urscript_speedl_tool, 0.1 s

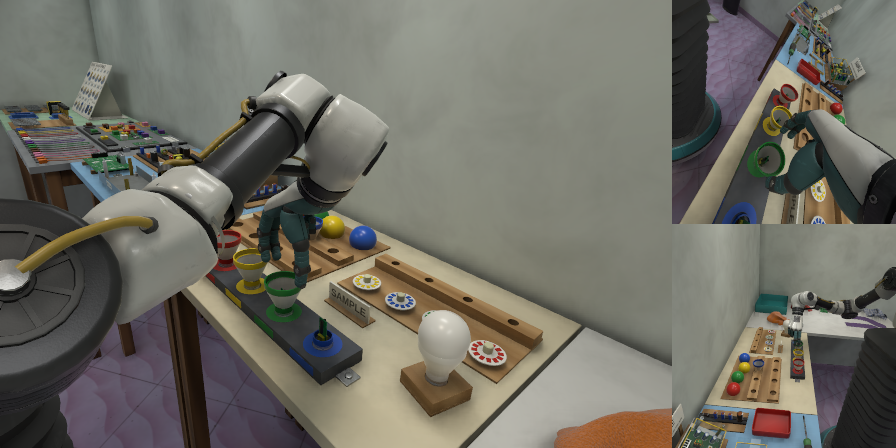R -61 280 507, -3 100 -2, -57 0 83, 71, tips 14 3 124, 24 89 125, 6 89 126, -10 40 59, -22 41 54. Base. Camera 372, 2 39 92, 100 -4 0

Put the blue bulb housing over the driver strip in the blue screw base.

speedl(in_tool([-0.118, 0.151, -0.010, 0.01, -0.08, 0.30]), a=5)
rq_move(67)
set_thumb([0.000, 0.000, 0.000])
set_index([0.000, 0.000, 0.000])
set_middle([0.000, 0.000, 0.000])
set_ring([0.000, 0.000, 0.000])
set_little([0.000, 0.000, 0.000])
set_base([0.000, 0.000, 0.00])
